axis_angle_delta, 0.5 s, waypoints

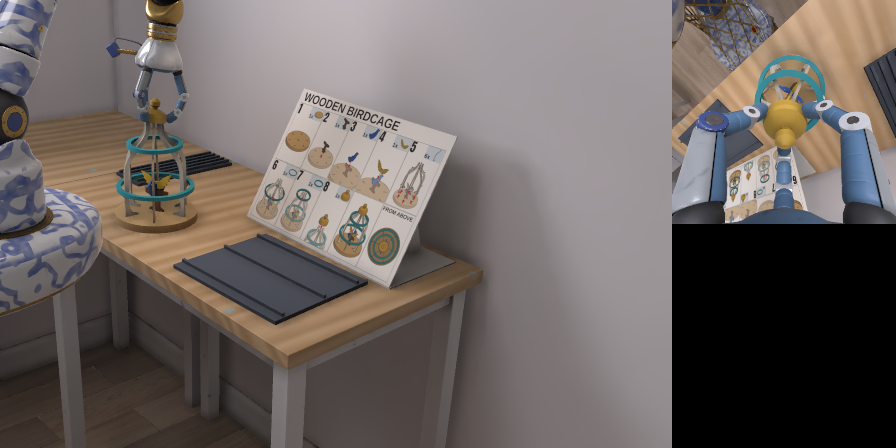R 445 225 1026, -16 -3 -99, 87 47 -16, 45, tips 0 -29 146, 26 16 146, -28 16 146. Base. Camera -302 -1245 1478, 60 70 -38, 78 -63 6

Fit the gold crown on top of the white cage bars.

position: -0.1 -0.2 -0.4; rotation: 0.15 -0.99 0.00 8.9; gripper: 3.0; thumb: 0.0 2.2 -0.9; index: -2.6 -1.5 -1.3; middle: 2.7 -1.6 -1.3
base: 0.0 0.0 0.0
